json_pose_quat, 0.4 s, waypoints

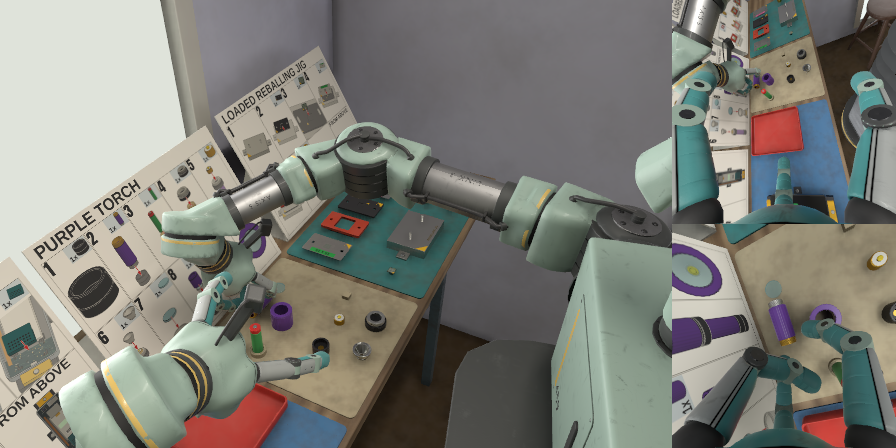R 589 -268 72, -10 -48 -87, -44 81 -39, 43, tips 0 28 103, 26 15 147, -26 15 147. L 450 23 282, -3 -80 -60, -100 0 5, 142, tips 0 82 147, 71 -41 147, -71 -41 147. Camera 233 420 794, 22 -76 -61, -96 -27 -1
{"right": {"position": [0.589, -0.268, 0.072], "rotation": [0.105, 0.209, -0.945, 0.230], "gripper": 0.043, "thumb": [0.000, 0.028, 0.103], "index": [0.026, 0.015, 0.147], "middle": [-0.026, 0.015, 0.147]}, "left": {"position": [0.450, 0.023, 0.282], "rotation": [0.333, 0.641, -0.622, 0.303], "gripper": 0.142, "thumb": [0.000, 0.082, 0.147], "index": [0.071, -0.041, 0.147], "middle": [-0.071, -0.041, 0.147]}}

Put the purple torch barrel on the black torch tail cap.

{"right": {"position": [0.592, -0.279, 0.057], "rotation": [0.037, -0.089, -0.946, 0.310], "middle": [-0.027, 0.015, 0.147]}, "left": {"position": [0.451, 0.023, 0.282], "rotation": [0.332, 0.641, -0.622, 0.303]}}
